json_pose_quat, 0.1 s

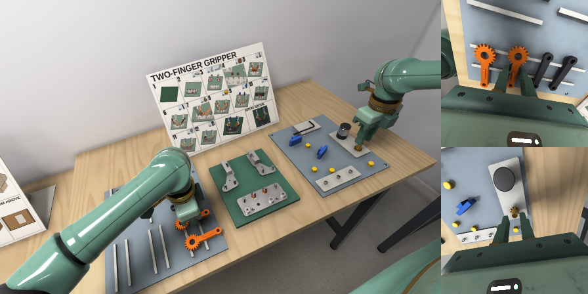R 441 -370 59, 1 0 -100, -1 -100 0, 23. L 449 198 29, 0 0 -100, 100 -1 0, 24. Base. Camera 161 178 556, 67 -20 -72, -39 -92 -10
{"right": {"position": [0.441, -0.370, 0.059], "rotation": [0.001, -1.000, 0.006, -0.003], "gripper": 0.023}, "left": {"position": [0.449, 0.198, 0.029], "rotation": [0.003, 0.711, 0.703, 0.000], "gripper": 0.024}, "base": [0.000, 0.000, 0.000]}

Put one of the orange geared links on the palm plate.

{"right": {"rotation": [0.000, -1.000, 0.006, -0.002]}, "left": {"position": [0.449, 0.198, 0.023], "rotation": [0.003, 0.709, 0.705, -0.003]}}
